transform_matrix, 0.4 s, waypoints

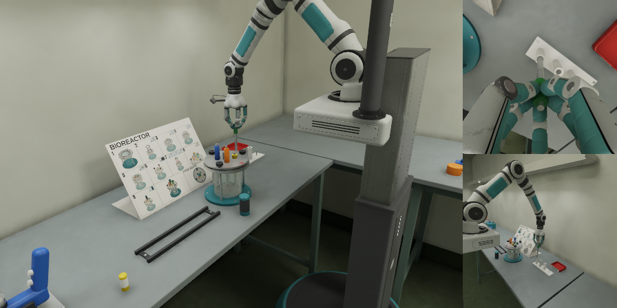R 573 -13 215, 0 0 -100, -34 -94 0, 13, tips 0 -14 147, 14 -5 146, 9 12 147, -9 12 147, -13 -4 147. Base. Camera -311 1147 673, 57 -73 -38, -79 -61 -4
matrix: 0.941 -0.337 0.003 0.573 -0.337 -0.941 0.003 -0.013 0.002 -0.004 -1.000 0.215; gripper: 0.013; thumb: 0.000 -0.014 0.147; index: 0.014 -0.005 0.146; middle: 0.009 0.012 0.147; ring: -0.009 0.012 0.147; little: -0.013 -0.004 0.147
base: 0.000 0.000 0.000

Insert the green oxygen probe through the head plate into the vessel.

matrix: 0.941 -0.337 0.001 0.573 -0.337 -0.941 0.004 -0.012 0.000 -0.004 -1.000 0.370; gripper: 0.000; thumb: 0.000 -0.001 0.139; index: -0.003 0.001 0.135; middle: -0.004 -0.004 0.134; ring: 0.003 -0.004 0.134; little: 0.005 0.002 0.134
